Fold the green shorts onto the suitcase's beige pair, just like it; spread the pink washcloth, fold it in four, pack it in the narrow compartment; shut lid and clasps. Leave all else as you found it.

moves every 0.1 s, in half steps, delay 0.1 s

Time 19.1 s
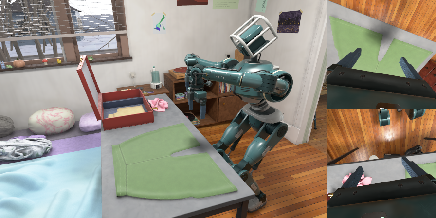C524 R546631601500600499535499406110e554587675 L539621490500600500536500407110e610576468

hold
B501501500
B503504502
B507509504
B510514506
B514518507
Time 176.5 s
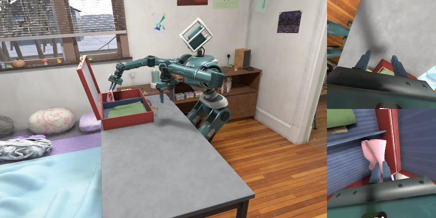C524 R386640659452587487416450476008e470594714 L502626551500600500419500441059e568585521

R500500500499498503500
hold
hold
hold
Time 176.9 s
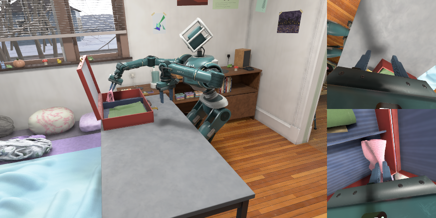C524 R386640659452586486417450476008e470594715 L502626551500600500419500441059e568585521

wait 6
R511504503
R522508506
R527510510
R528512509
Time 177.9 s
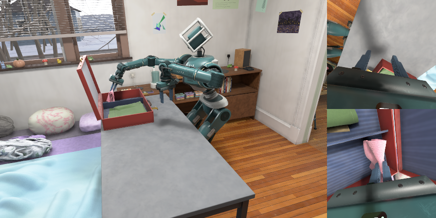C524 R388641660452586486417450476008e470594718 L502626551500600500419500441059e568585521

R531514510
R533516509
R534520511499500498500
R536526511501500497500
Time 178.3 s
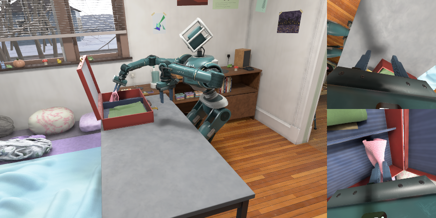C524 R394643662451586486417450476008e472594725 L502626551500600500419500441059e568585521

R538530510501500497500
R540530510501500497500
R536530511501500497500
R535532510501500497500
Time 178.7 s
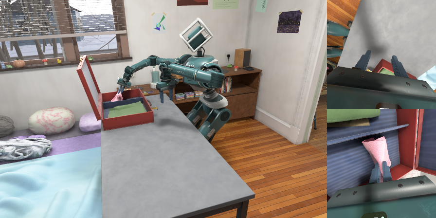C524 R403650664453587487416452476008e474596731 L502626551500600500419500441059e568585521

R533530509501500497500
R528528509501500497500
R526526508501500497500
R525526507501500495500
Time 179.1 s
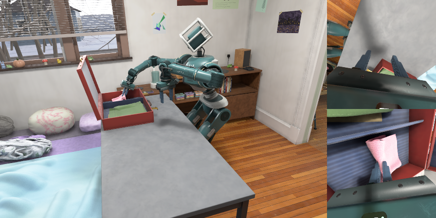C524 R410656666455589487415454475008e475598736 L502626551500600500419500441059e568585521

R524526505
R522526506501500497500
R519524505501500497500
R516522504501500495500
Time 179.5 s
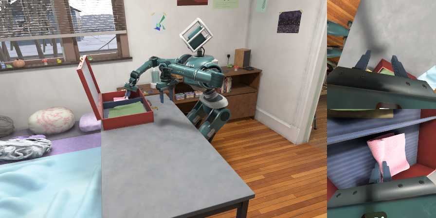C524 R415662668458590488414456475008e476599738 L502626551500600500419500441059e568585521

R511514503
hold
hold
R500502500
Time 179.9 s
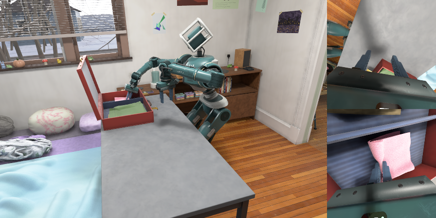C524 R417665668459591488413458475008e476600738 L502626551500600500419500441059e568585521

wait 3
R504500500501500497510
R508500502501500495516
R508498502502500492500
R506496503502500492515
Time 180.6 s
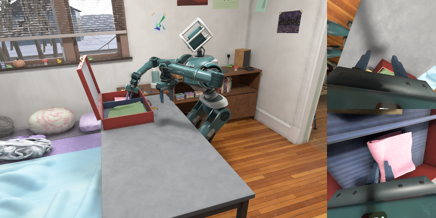C524 R417665668460591489412459475017e476600738 L502626551500600500419500441059e568585521

R508494502502500492500
R508494502502500492500
R508490502502500492500
R509486504501500495500
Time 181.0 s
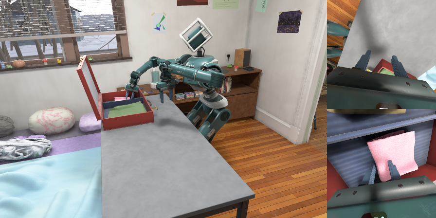C524 R419664669467594490410465474036e476600738 L502626551500600500419500441059e568585521

R511480503501500495500
R511476503501500495500
R508472502501500495500e502478499
R505466501501500495500e501476497
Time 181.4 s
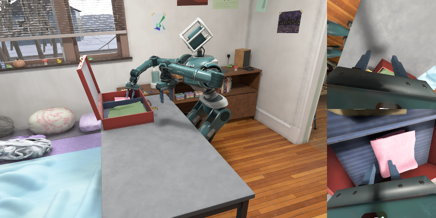C524 R422660670471595491409470474036e476598738 L502626551500600500419500441059e568585521

R501454497499500503500
R500444496498500513503
R498432492496500518500
R498420488495500519500
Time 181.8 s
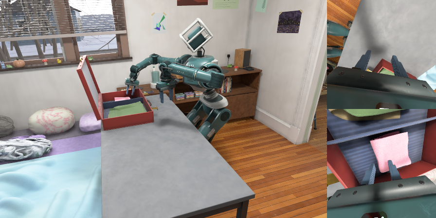C524 R422652669470595491409469474036e477593739 L501626551500600500419500441059e568586521

R497416486494500517500
R494416485495500519500
R490422483492500523500
R488426479493500527503
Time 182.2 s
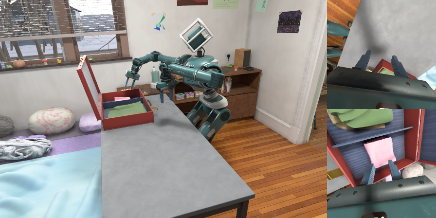C524 R422633667456589487415454475039e479587741 L502626551500600500419500441059e568586521

R484428479492500530500
R481430474492500530500
R477432472490500531500e501480493
R473432469490500531500e500480491
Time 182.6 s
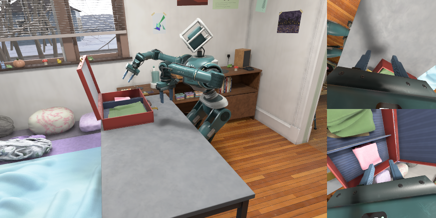C524 R418617662438577482426436479042e480584741 L502626551500600500419500441059e568586521

R471432468492500530500e496480481
R471438468493500529503
R481460479495500519500
hold
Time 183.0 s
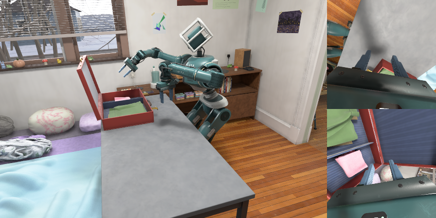C524 R413605656425562478440422483042e479580738 L502627551500600500419500441059e568585521

hold
R500502500
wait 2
R500498500 L500498500
R500488500e500488500 L500488500e500488500
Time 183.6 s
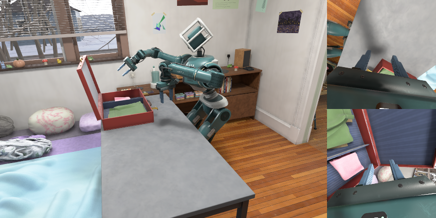C524 R412601654421557477445418484045e479579737 L502626551500600500419500441059e568585521

R500476500e500476500 L500476500e500474500
R500464500e500464500 L500464500e500464500
R500456500e500458500 L500456500e500460500
R500446500e502452499 L500446500e498454501
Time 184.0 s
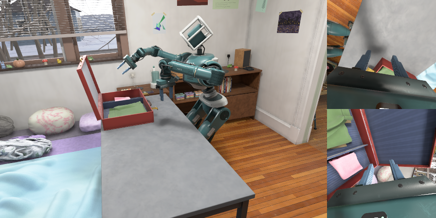C524 R412597654421557477445418484045e479575737 L502622551500600500419500441059e568581521

R501450502e500456500 L500452500e498456501
R500458500e500458500 L500458500e500458500
R500460500e500458500 L500460500e500458500
R500458500e500458500 L500458500e500458500
